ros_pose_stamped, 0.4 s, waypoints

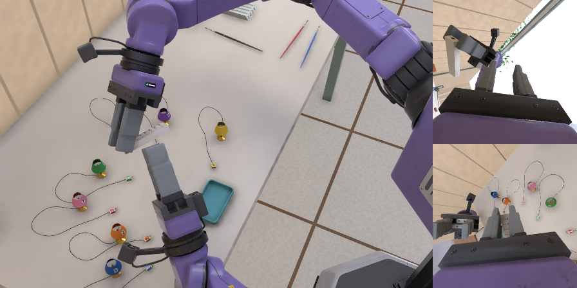R 586 -313 160, 47 53 -71, 32 -85 -42, 19. L 544 -233 210, 6 -76 64, -6 64 77, 36. Camera 590 196 774, -20 -58 -79, -94 33 -1
right_pose: {position: {x: 0.5864, y: -0.3127, z: 0.1599}, orientation: {x: -0.919, y: -0.095, z: -0.282, w: 0.260}}
right_gripper: {position: 0.0190}
left_pose: {position: {x: 0.5441, y: -0.2329, z: 0.2101}, orientation: {x: 0.423, y: 0.016, z: 0.041, w: 0.905}}
left_gripper: {position: 0.0358}

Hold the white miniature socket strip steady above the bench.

right_pose: {position: {x: 0.5953, y: -0.2857, z: 0.2375}, orientation: {x: -0.872, y: 0.078, z: -0.258, w: 0.409}}
right_gripper: {position: 0.0002}
left_pose: {position: {x: 0.5471, y: -0.2654, z: 0.2214}, orientation: {x: 0.424, y: 0.017, z: 0.042, w: 0.905}}
